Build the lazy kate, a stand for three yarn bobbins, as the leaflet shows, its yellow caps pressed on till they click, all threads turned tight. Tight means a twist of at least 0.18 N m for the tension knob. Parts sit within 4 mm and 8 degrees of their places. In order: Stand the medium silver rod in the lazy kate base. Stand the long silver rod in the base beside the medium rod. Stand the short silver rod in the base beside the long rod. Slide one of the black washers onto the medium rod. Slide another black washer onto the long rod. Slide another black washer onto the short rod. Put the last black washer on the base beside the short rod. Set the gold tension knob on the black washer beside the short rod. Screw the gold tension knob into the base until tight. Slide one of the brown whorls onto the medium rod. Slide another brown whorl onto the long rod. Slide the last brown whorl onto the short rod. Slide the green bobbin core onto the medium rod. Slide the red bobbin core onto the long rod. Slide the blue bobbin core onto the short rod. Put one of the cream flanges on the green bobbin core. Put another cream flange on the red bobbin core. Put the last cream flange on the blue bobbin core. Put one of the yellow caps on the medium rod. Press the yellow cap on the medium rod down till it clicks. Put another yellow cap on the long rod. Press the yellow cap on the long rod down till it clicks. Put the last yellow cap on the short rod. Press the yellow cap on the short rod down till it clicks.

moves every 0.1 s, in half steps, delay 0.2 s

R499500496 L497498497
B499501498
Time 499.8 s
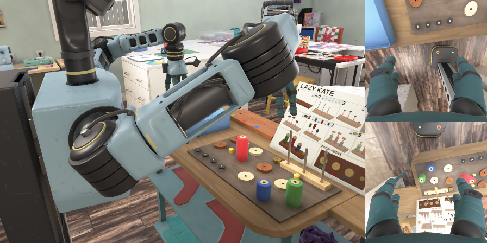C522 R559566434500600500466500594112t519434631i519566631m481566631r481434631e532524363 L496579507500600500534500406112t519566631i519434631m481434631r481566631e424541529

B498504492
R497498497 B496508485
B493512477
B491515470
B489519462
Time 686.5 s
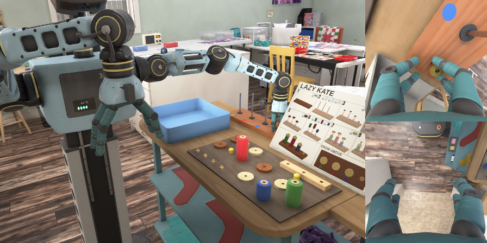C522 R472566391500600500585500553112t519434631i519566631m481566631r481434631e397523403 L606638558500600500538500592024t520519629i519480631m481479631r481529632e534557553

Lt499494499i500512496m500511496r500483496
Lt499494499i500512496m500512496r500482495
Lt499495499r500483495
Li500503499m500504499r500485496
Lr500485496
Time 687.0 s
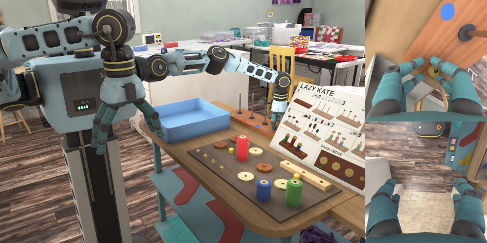C522 R472566391500600500585500553112t519434631i519566631m481566631r481434631e397523403 L606638559500600500538500592007t520514628i519490627m481490628r481524631e534557554

hold
Lt499503501i500497501m500497501r500490497
Lt499510502i500488503m500488503r500499499
Lt499516503i500482504m500482504r500506501
Lt499516503i500483503m500483503r500506500
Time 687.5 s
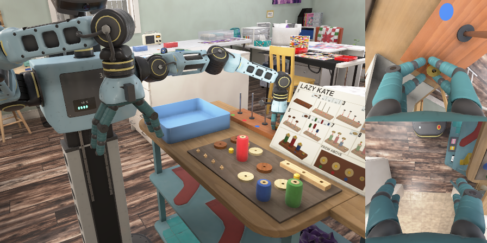C522 R472566391500600500585500553112t519434631i519566631m481566631r481434631e397523403 L606638558500600500538500592005t520511628i519491627m481491627r481521630e534557554

Lt499516503r500504500
Lt499515502
Lt498515501
Lt498515501
Lt498509501r500497499
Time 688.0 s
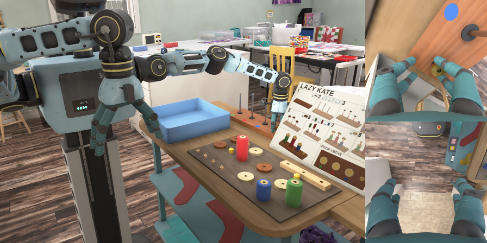C522 R472566391500600500585500553112t519434631i519566631m481566631r481434631e397523403 L606638557500600500538500592036t520525630i519472631m481472631r481531631e534557553

Lt499500500i500503499m500503499r500497499
Lt500491499i500508498m500508498r500493498
Lt500487498i500513497m500513497r500488497
Lt501489498r500488497
Lt500492499i500506499m500506499r500490498
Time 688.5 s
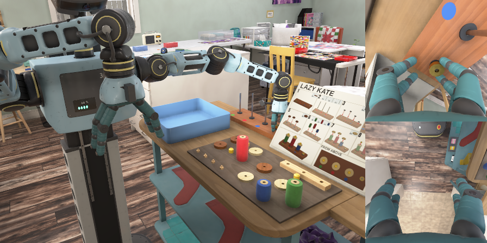C522 R472566391500600500585500553112t519434631i519566631m481566631r481434631e397523403 L606638558500600500539500592038t518531631i519477630m481477630r481527630e534557553

Lr500494499
Lt500497500i500499501m500499501r500497500
Li500498502m500498502r500500501
L494492500t500499500i500497502m500497502r500501501
L497480508t500499500i500497501m500497501
L497466517500498494500i500497501m500497501r500501501
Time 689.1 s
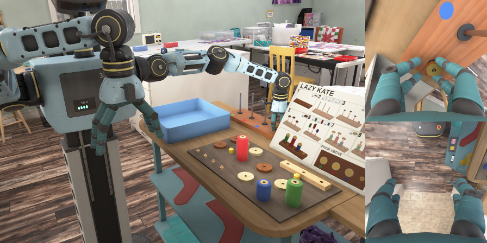C522 R472566391500600500585500553112t519434631i519566631m481566631r481434631e397523403 L606638558500600500539500592026t519525630i519483630m481483630r481521630e534557554

L484450510496496484500t499500500r500501500
L463446500493490476500t500502500i500493500m500493500r500505500
L429456489490478473500t500504501i500492501m500492501r500507501
L409472483490470473500e432376531
L428486487492476483500m500496500r500503500
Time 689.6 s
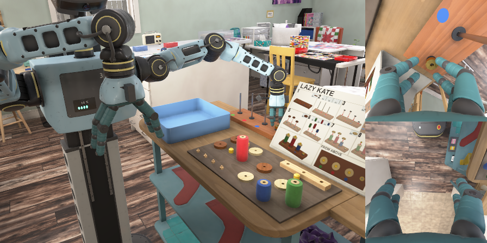C522 R472566391500600500585500553112t519434631i519566631m481566631r481434631e397523403 L604630559510600498536498593032t519526630i519477631m481477631r481524631e531544557

L460494492i500498500m500498500r500501500
hold
hold
hold
hold
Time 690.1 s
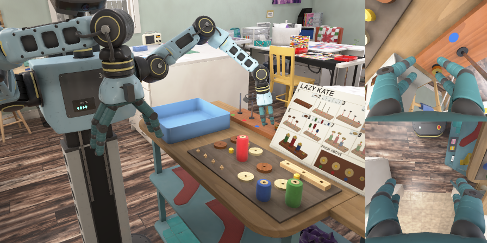C522 R472566391500600500585500553112t519434631i519566631m481566631r481434631e397524403 L594628557520598496524499597040t519528631i519472631m481472631r481528631e521528561

hold
Le497508508
Le492520523
Le487528533
Le484532535
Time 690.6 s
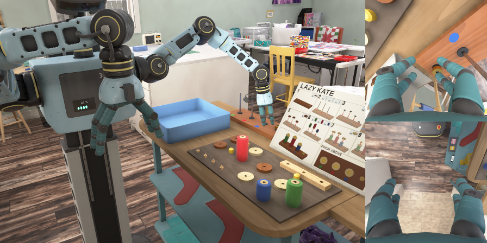C522 R472566391500600500585500553112t519434631i519566631m481566631r481434631e397523403 L594628557519598496524500597040t519528631i519472631m481472631r481528631e521528561

Le484536535
Le483538534
L496498499501498499500t500508500i500492500m500492500r500508500e484536530
L492500500500490497500t500513500i500486500m500486500r500514500
L484500499499482496500i500488500
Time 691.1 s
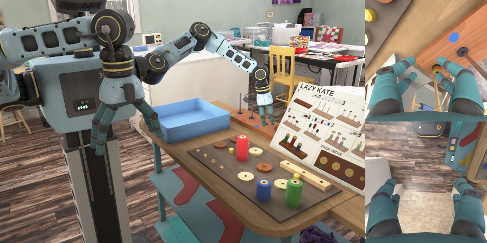C522 R472566391500600500585500553112t519434631i519566631m481566631r481434631e397523403 L594628557519598495524500597041t519529631i519472631m481472631r481528631e518534569

L476500499499470493500
L470502496497462492500
L466502494499458490500
L465502493500456489500
L463502494501456490500
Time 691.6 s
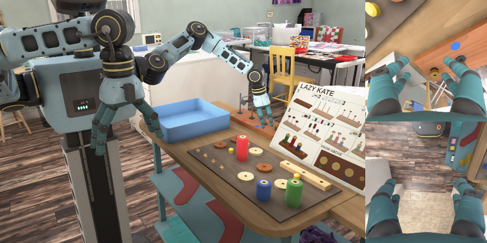C522 R472566391500600500585500553112t519434631i519566631m481566631r481434631e397524403 L590628556524597499505500600066t519541631i519459631m481459631r481541631e514534571

L463502494501454490500
L463504494501454490500
L463502492501454490500
L462504490501456490500
L462502490503454492500
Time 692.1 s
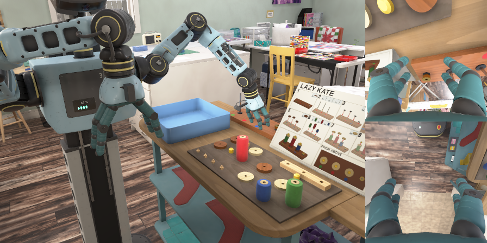C522 R472566391500600500585500553112t519434631i519566631m481566631r481434631e397524403 L583629555531595510472499596066t519541631i519459631m481459631r481542631e513524567

L460504492504454490500
L462504493506454492500
L463504492506454492500
L463504492506454492500
L462502490507454493500
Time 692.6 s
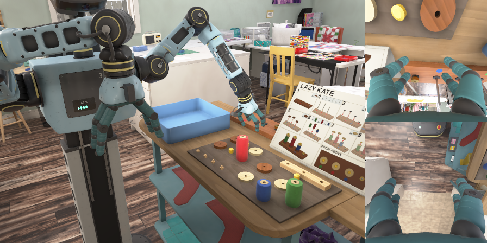C522 R472566391500600500585500553112t519434631i519566631m481566631r481434631e397523403 L575630554532592523442500581066t519541631i519459631m481459631r481542631e515519561

L462502490507454493500
L462504490508454494500
L462504490510454493500
L462504490510456493500
L462504487510456496500
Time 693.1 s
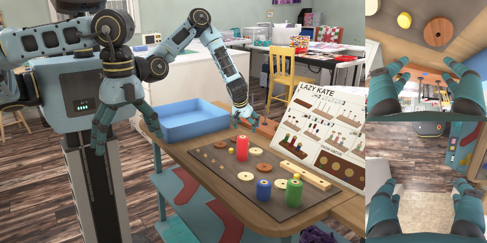C522 R472566391500600500585500553112t519434631i519566631m481566631r481434631e397523403 L568631552526589538418500557066t519541631i519459631m481459631r481542631e517520560

L463504489508456497500
L465504490508458497500
L472502492508466497500
L477500494507474499500
L487500496
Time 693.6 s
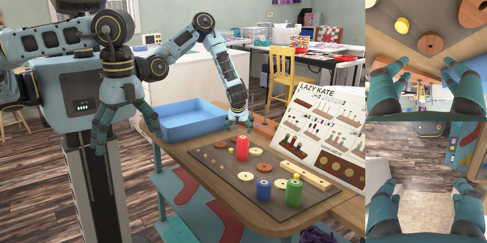C522 R472566391500600500585500553112t519434631i519566631m481566631r481434631e397523403 L560632550515585551404500527066t519541631i519459631m481459631r481542631e521524558

hold
L494498500500498500500
hold
L497498500
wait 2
L499500501
L499502501
hold
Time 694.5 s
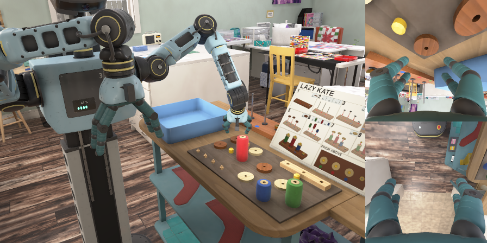C522 R472566391500600500585500553112t519434631i519566631m481566631r481434631e397523403 L558632549510584554402500519066t519541631i519459631m481459631r481542631e523527558

L499500501
hold
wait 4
L499516501
L499532504
L497544503
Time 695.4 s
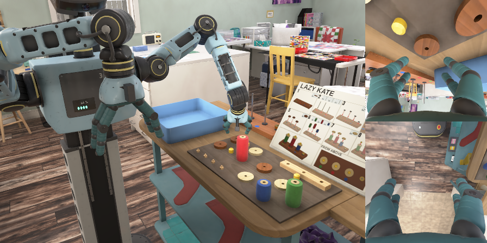C522 R472566391500600500585500553112t519434631i519566631m481566631r481434631e397523403 L558633549510584554402500519066t519541631i519459631m481459631r481542631e523527558

L497544503
L496532501
hold
hold
L497500500t500495500i500506500m500506500r500494500
